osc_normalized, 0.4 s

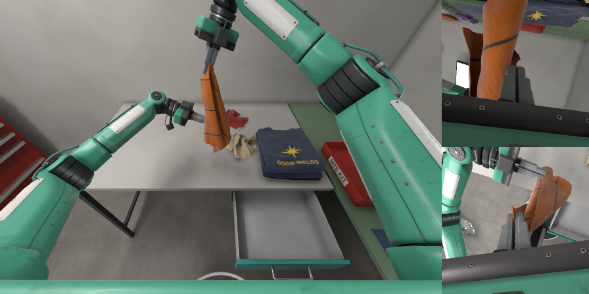R 666 46 1280, -13 35 -93, 34 -86 -38, 2. L 688 60 1069, -16 -94 -31, 99 -16 -1, 2. Base. Head 0 45. Camera 139 1 1468, 70 0 -71, 0 -100 0

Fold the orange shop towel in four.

[-0.006, 0.001, 0.000, -0.001, 0.003, -0.065, 0.99, -0.007, 0.039, 0.000, 0.027, -0.012, 0.007, 1.00, 0.000, 0.000, 0.000, 0.000, 0.000]
